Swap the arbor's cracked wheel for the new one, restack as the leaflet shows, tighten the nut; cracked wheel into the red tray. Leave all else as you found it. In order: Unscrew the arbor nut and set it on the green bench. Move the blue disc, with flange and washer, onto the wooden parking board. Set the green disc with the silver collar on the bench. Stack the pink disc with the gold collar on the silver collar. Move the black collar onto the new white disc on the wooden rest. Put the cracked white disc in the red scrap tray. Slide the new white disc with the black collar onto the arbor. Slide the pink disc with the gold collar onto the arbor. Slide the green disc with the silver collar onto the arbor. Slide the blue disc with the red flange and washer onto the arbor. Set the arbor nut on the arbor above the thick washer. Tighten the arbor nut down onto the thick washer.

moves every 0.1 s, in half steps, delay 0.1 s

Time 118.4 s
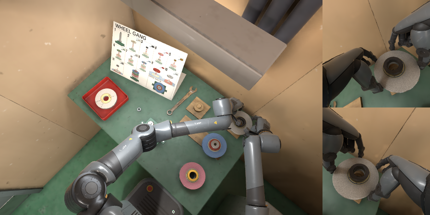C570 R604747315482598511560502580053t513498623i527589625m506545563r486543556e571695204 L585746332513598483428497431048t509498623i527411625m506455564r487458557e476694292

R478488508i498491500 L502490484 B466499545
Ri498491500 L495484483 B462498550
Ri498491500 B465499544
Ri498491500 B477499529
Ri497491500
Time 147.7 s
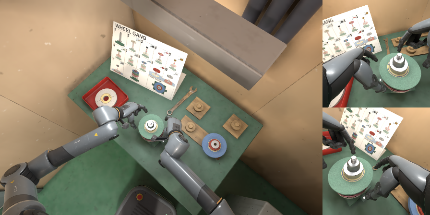C570 R500734309472596502528506596054t517498624i528594625m506544575r487540567e553673208 L465729323530593479457493410054t516502624i528406625m506456575r487460566e371679253

R575508480500504497500t500504500i500496500 L529408492502504501500t501496500i500504500
R577508477500504497500 L549414490t500496500
R577508477500506500500t500502500i500499500 L568440485502504504500t500501500i500500499
R576508478500506500500t500501500i500499500 L585474483503506505500t500496500i500504500m500500499r500500499
R577508479501504498500t500505500i500495500m500500499r500500499e530486468 L593504482505506504500t500499500i500501500m500500501r500500501
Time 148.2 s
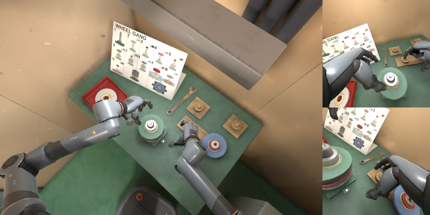C570 R519736304474596504532505594049t517502624i528591625m506544575r487540567e562672198 L476708321529594479455494411049t517499624i528410625m506456575r487460567e374675262

R577508479500504497500t500501500i500499500m500500501r500501500e530482468 L593528482503506502500t500497500i500504500m500500499r500501500
R576510478500506497500t500506500i500495500m500500499r500500499e526486467 L589542481503506502500t500500499i500499500m500500501r500500501
R574508477501506498500t499498500i500502500m500500501r500500501e523488467 L583550482503506502500
R574508477501504498500 L580554482504506501500t500501500
R576508478501504498500 L580558482506504502500
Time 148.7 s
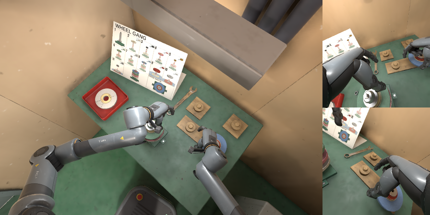C570 R540739298476597506537504593043t517506624i527587625m506544574r487540566e569668188 L500716316524595480450495414047t517497623i527411625m506456575r487460567e393682269

R576508478500506497500 L582558483505504504500
R576508478500506497500 L582558483503506502500
R576508478501504498500 L580558482504506501500
R576508478501504498500e516480480 L579558483504504501500
R575512480500504497500 L579556483504504501500
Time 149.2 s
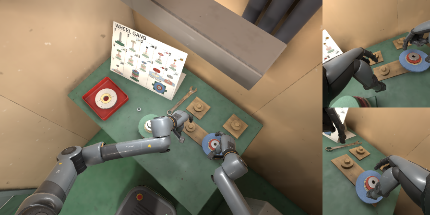C570 R560741292477597507541503591048t517503624i527590625m506544575r487540567e574665181 L522731311520596482445496417048t517498624i527410625m506456575r487460567e413688269

R572520480500504497500 L579558483503504502500
R554528484501504498500 L575554485503504502500
R531534489 L563546488504504501500
R511528496500502500500 L543532491
R501514498 L519516495
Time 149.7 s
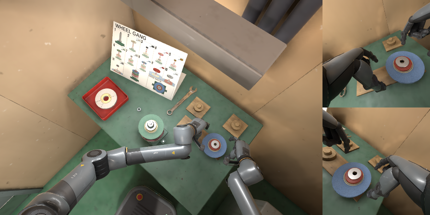C570 R576747287479597508544502590048t517503624i527590625m506544575r487540567e575664178 L543746306516597484441497419048t517498624i527410625m506456575r487460567e434688266

R497504500 L504506501
L499502502
L500500500500500500500
hold
L500500500
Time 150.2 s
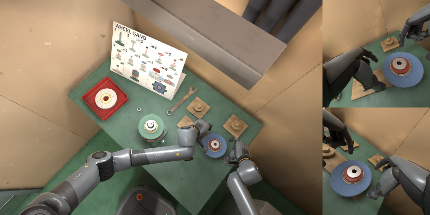C570 R576749287479597508545502590048t517503624i527590625m506544575r487540567e574665179 L545748306517597485441497419048t517498624i527410625m506456575r487460567e438688265

hold
hold
R500498500
hold
hold
hold
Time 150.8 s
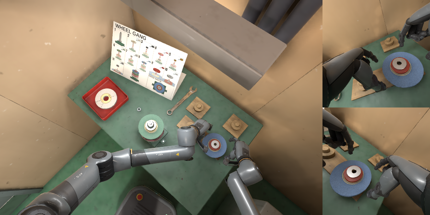C570 R576749287479597508545502590048t517503624i527590625m506544575r487540567e574665179 L545748306517597485441497419048t517498624i527410625m506456575r487460567e438688265

R500514500 L501514498
R498530499 L504530498
R498536499 L505536497
R500532500 L505532497
R497520500 L508518496e511498499
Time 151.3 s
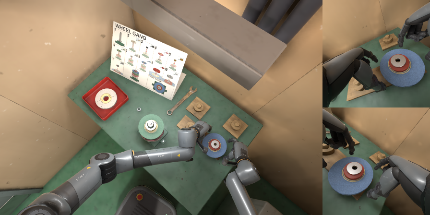C570 R577755287479597508544502590048t517503624i527590625m506544575r487540567e572668180 L546754305517597484441497419048t517498624i527410625m506456575r487460567e440688263

R489504504 L509504495e508496503
R488496506 L511498493
R485498509 L512498491
R480500512 L520498488
R476500514t501501500i500498500 L525498484t500501500i500503500
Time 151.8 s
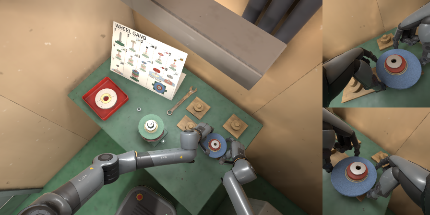C570 R574756288479598508544502590048t516502624i527590625m506544575r487540567e571670181 L549755304517597485441497419049t516498624i527410625m506456575r487460567e443687263

R480494512t502508500i500501500 L520494488t503499500i500502500
R483490509t506504501i500497500m500500499r500500499 L514490488t507493501i500506500m500500498r500500498
R484488508t506508501i500493500m500500497r500500497 L513486490t508487502i499510501m500500497r500500497
R485484506t507511501i499488500 L511482489t509486502i499511501
Rm500500497r500500497 Li499510500m500500497r500500497
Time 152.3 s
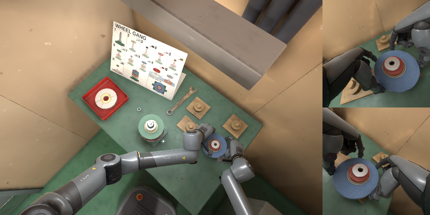C570 R573755289480598507545502589050t510501623i528590625m506544573r487540565e570671182 L551755303516598485442497419051t511501623i527411625m506456573r487460565e445687262

R484490508m500500497r500500497 Lt510486502m500500497r500500497
Rm500500497r500500497 Lm500500497r500500497
hold
R484490508m500500497r500500497e502494507 L512488491t510486501i498510500m500500497r500500497
R484468508 L511466489
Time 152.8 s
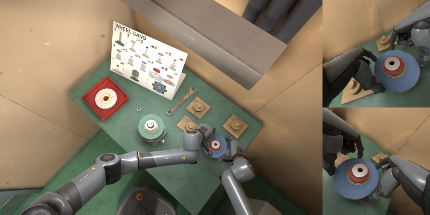C570 R573755289480598507545502589049t510501623i527589625m506544569r487540561e571670181 L551754303516598485442497419051t512501623i527411625m506456569r487460561e445687262

R481442508 L509440489
R467424512m500500497r500501498 L493424492500500497500t511486501i498510500m500500497r500499498
R448420518503496502500 L475422496500498497500
R427432521503494502500 L455432503
R413446526500494503500m500501498r500501499e500490520 L439444506498496499500i498510500m500499498r500499499e436504516
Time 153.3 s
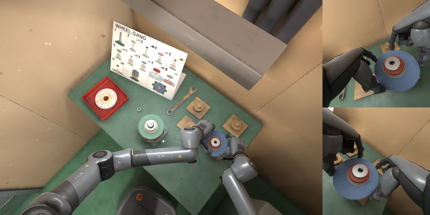C570 R568740290480598508544502590049t509501622i527589625m506544565r487541558e575664179 L546739304516598486442498418051t513501623i527411625m506456565r487459558e438687265

R405452530500494503500e495494529 L433452508498494499500i498510500r500499499e433504514
R405452530503494502500e492498529 L433454508i498510500r500499499e434502509
R405454527502494504500 L434456506497496498500i497510500r500499499e437500506
R405452527502492504500 L434454506497496498500i497510500
R405452527 L434454506498496499500t504486501
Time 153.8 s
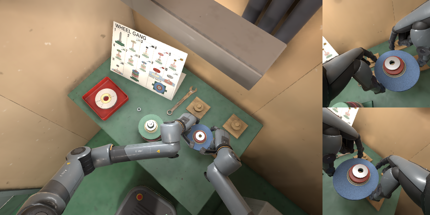C570 R548729296480598507540502592049t508501622i527589625m506545564r487542557e574663185 L525728309517598486446497416052t513501623i527411625m506455563r486457556e419688269

R403452526502494501500 L433454508498496499500
R403452526500492503500 L433454508498496499500
R403452526502492504500 L433454508498496499500
R405452524502492504500e477496548 L434454506
R405452524e475492551 L434456506500498497500
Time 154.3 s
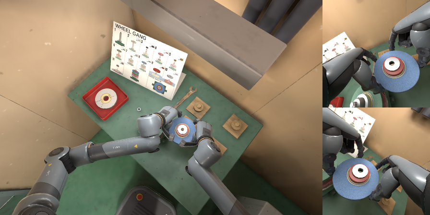C570 R528719302479598506536502593050t509500622i527589625m506545564r487542557e570663194 L504717314517598487451497413051t510501622i527411625m506455563r486457556e401686268

R405452524503492502500e471492553 L433456508500496497500
R403452526503492502500e468492554 L433456508
R405454524500492503500 L434456506498498499500
R406456523500492503500 L437458506498498499500
R415466517 L446468504498498499500
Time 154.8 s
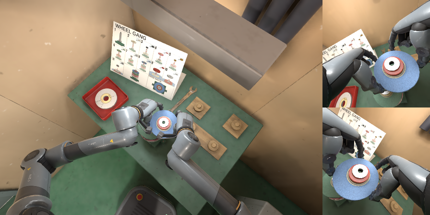C570 R507709309479598505532502595050t509500622i527588625m506545564r487542557e563661207 L483707319518598489455498411051t510501622i527411625m506455563r486457556e385681266

R428480514502494504500 L458484502
R439502513502494504500 L470504499e470486484
R447518512 L478520498500500497500
R458530508 L488532496
R468536505502496504500 L498538493
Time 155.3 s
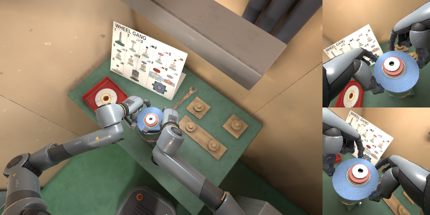C570 R495710312479598505530502595050t508500622i527588625m506545564r487542557e555662214 L471708322518598489458497409051t509501622i527411625m506455563r486457556e375677261

R476536501 L507538491
R480530500 L513534490
R482518501 L515522491
R482506501 L513508490
R482496501502496501500
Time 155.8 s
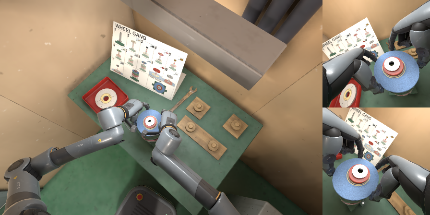C570 R494719313479598505529502596050t509500622i527588625m506545564r487542557e552666214 L470717322518598489458497409051t509501622i527411625m506455563r486457556e374679257

hold
R482492501
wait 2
R483494499 L516496490498504499500
R484498498501498506500e500496503 L517500488
R484504498 L517504488
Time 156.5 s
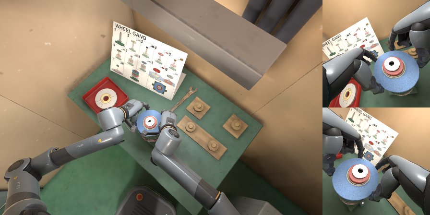C570 R494719312479598504529502596050t509500622i527588625m506545564r487542557e552667214 L470718322517598489458497409051t510501622i527411625m506455563r486457556e374679257

R483506499 L514510488
R482508501 L513512490
R480510502 L512512491
R482512501 L513514490
R484512500 L516518490
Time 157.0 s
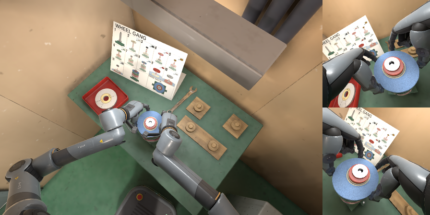C570 R494722312478597504529502596050t509500622i527588625m506545564r487542557e552667213 L470721322517598489458497409051t510501622i527411625m506455563r486457556e375680257

R484510500 L516514490
R486508499t508513502r500501499 L513510490t505490501i499508500
R495502496t508510502i500495501m500499502r500500501 L502504494t502497501i500503500
R507498491t507504502i500501501m500500506r500499505 L491500498t500501500i500499500
R516498490t506499501i500505500m500499510r500498510 L482498504t500502500i500499500
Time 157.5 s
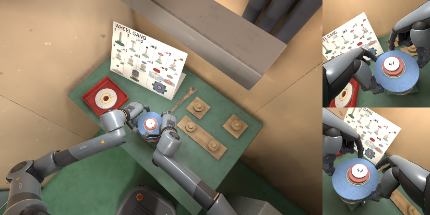C570 R494726312478597504529502596050t511500623i527588625m506545564r486543557e551669212 L469725322518598488458497410051t510500622i527410625m506455563r486457556e375681256

R520500490t504497500i500506499m500500509 L478498505t499503500i500499500
R514500496 L483498505t501503500i500496500m500500502r500501502
Ri500502500 L493500502t504500500m500501505r500501505
Rm500500501 Lt505499501i500498500m500502507r500501505
R501500498 Lt505499501m500501508r500501505
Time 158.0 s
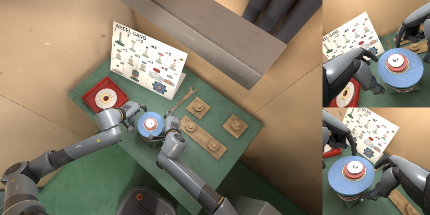C570 R498726310477597505528502596054t517499623i528594625m506544575r487541567e554669210 L466724322518598488457497410056t511503623i528406625m506455565r487458558e372679255

Lm500499505r500501505
Lt502501500i500498500r500501504
Lt501504500i500494500m500499501
Lt501508499i501491499m500500501r500501502
Lt501509499i501491499m500501502
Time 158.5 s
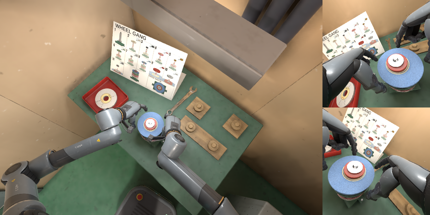C570 R498726310477597505528502596054t517499623i528594625m506544575r487541567e554669210 L466725322518598488457497410058t516504623i528404625m506455573r487459565e372679255

Lt501507499r500500501
hold
hold
hold
hold
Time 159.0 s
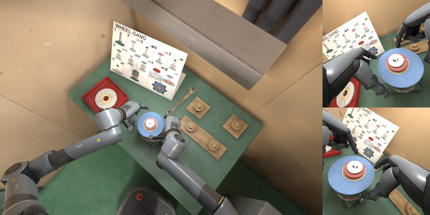C570 R498726310477597504528502596054t517499623i528594625m506544575r487541567e554669210 L466725323518598488457497410071t517513622i529395624m506456575r487460567e372679255

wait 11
R517494491 L497502513502512501500
R536488480e532488479 L495504526505526504500
R552484472e546482467 L494506533506532505500
R564482467t500504500i500498500 L494506533508534506500t500490502i500503501
R568480462i500499500 L492508532509534505500t500485502i499508501
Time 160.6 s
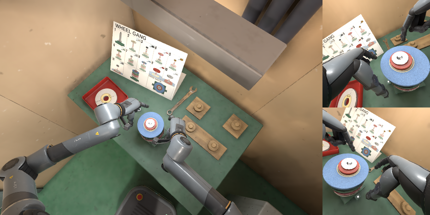C570 R504724306477597505528502596054t517499623i528594625m506544575r487541567e560667205 L465726327514598488443498418071t517513622i529395624m506456575r487460567e372675259

R567478464t500507501i500495501m500500498r500500499 L492512532508532503500t500483498i499511501
R567480464t500501500i500497500m500499500r500499500 L492516532506532505500t500487493i499512500
R567478464t500504500i500497500m500500499e541468451 L491520534506532505500t500488487i499512494
R567480464t500498500i500502499m500500501r500500501e538466451 L491528534508532503500t500489487i499512489
R567480464i500500499e534466450 L492536532509534505500t500489491i499512485
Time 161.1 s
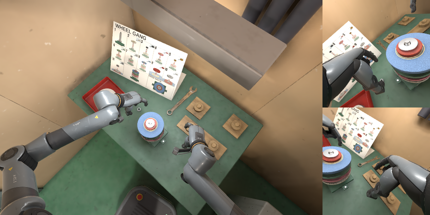C570 R523718296477597505528502596046t517504624i527590625m506543574r487540567e572661191 L463730336506600492421500439041t517491617i527411624m506456575r487460567e374669268

R567480464 L492548532508534506500t500490495i499510489
R567478464i500499500 L494560533508532503500t500497498i499510494
R567480464 L495578526508526503500t500496500i500503499
R566480465 L494588521505520504500t500498500i500504500
R554484471 L496580512503514502500t500499500i500501500m500500499
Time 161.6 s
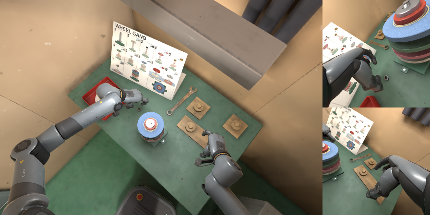C570 R541712286477597505528502596048t517502624i527590625m506544575r487540567e580652177 L461745345501600498406500465021t517480607i526428609m506456575r487460567e383671274

R540488478 L499562507t500501500i500502500m500499500
R523492487 L499536502m500499500
R509496495 L500514500t500498499i500504499m500500499r500500499
L498502499502500501500t500499500i500501500m500501500r500501500
Lt500499500r500500501
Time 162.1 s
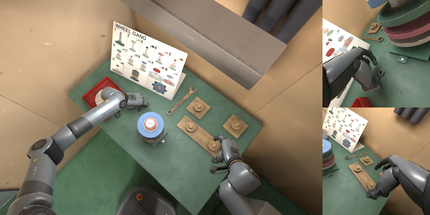C570 R550710281476597504528502596048t517502624i527590625m506544575r487540567e582647170 L461759347500600499404500471019t517479608i526430609m506456574r487460566e392676275

L499500502m500500501r500500501
R500500500501500498500
hold
hold
L501514498500504500500t500498500i500502500
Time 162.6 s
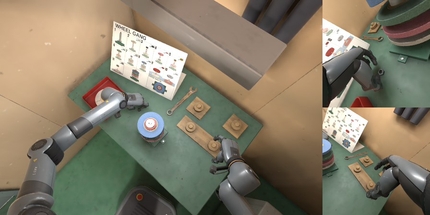C570 R550710281477597505528502596048t517502624i527590625m506544575r487540567e582647170 L460759347499600500404499471018t517478608i526430609m506456575r487460567e392676274

L501530498500506500500i500502499m500500499r500500499
L503534500i500501500m500500499
L502528501t500498499i500502499
L500514500t500499500i500502501m500500501
Lt500496500i500504500m500500501
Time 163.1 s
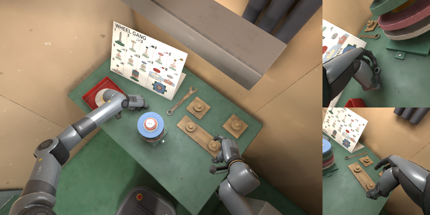C570 R550710281477597505528502596048t517502624i527590625m506544575r487540567e582647170 L461766347499600499404499473015t517475607i526432609m506456574r487460566e397678275

Li500504501r500500501
L497500500t500496500i500505500
Li500504500
L500500500t500498500
Lt500501500i500501500
